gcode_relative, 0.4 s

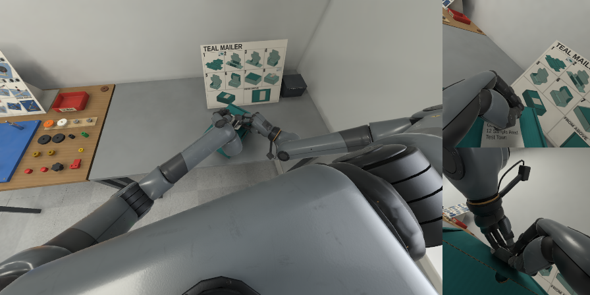R 456 -246 908, 67 46 -58, 50 29 81, 0, tips 16 39 123, 24 52 125, 6 54 124, -14 43 57. L 533 -207 915, 60 -69 -41, -72 -68 10, 0, tips 16 -44 120, 24 -49 124, 6 -48 123, -13 -46 118. Base. Head -20 63. Camera 108 -21 1458, 43 -16 -89, -34 -94 0

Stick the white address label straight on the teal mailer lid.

T1 G91 G1 X0.2 Y0.0 Z2.5 A0.0 B0.0 C0.0 S4.4
T1 M100 (thumb) -0.9 -4.3 0.1
T1 M100 (index) 0.0 4.7 0.4
T1 M100 (middle) 0.0 4.3 0.4
T2 G91 G1 X0.0 Y0.0 Z0.0 A0.0 B0.0 C0.0 S0.4
